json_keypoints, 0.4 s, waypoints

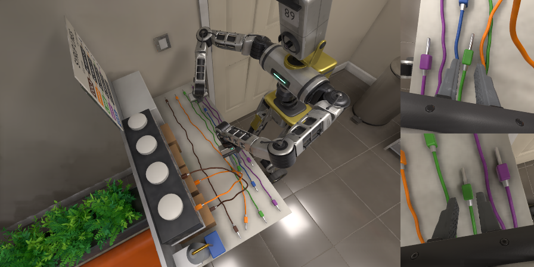R 389 -360 896, -4 -50 -87, -100 9 0, 27. L 413 137 902, -6 51 -86, 98 -12 -14, 22. Base. Camera 660 432 1821, -16 -50 -85, -88 47 -12
{"right": {"points": [394.5, -300.2, 1000.4, 412.4, -361.9, 896.4, 365.8, -357.8, 896.4]}, "left": {"points": [419.3, 76.6, 1005.4, 433.3, 134.9, 899.4, 391.8, 140.0, 905.1]}, "base": [0.0, 0.0, 0.000]}

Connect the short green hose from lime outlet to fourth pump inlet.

{"right": {"points": [393.6, -314.4, 972.1, 411.1, -376.2, 868.0, 364.5, -371.6, 868.0]}, "left": {"points": [416.8, 93.1, 974.8, 430.8, 151.5, 868.8, 389.3, 156.5, 874.5]}, "base": [0.5, 0.0, -0.001]}
